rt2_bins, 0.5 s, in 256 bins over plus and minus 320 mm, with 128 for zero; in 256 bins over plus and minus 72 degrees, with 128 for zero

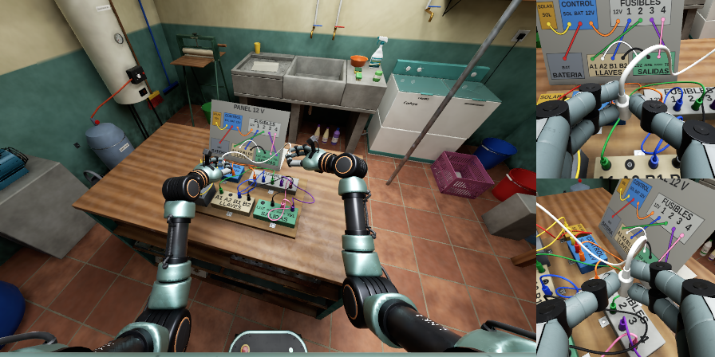R 675 -83 274, 69 60 -41, 68 -72 11, 5, tips 0 -13 145, 12 9 146, -12 9 146. L 656 166 246, 87 -25 -43, -32 -94 -9, 4, tips 0 10 145, 12 -10 146, -12 -12 147. Base. Head 0 48. Camera 133 1 746, 67 0 -74, 0 -100 0

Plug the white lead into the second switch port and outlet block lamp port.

0 127 126 104 128 128 127 255 128 128 128 128 128 128 128 128 128 126 128 90 128 128 129 255 128 128 128 128 128 128 128 128 128 128 128 128 128 128
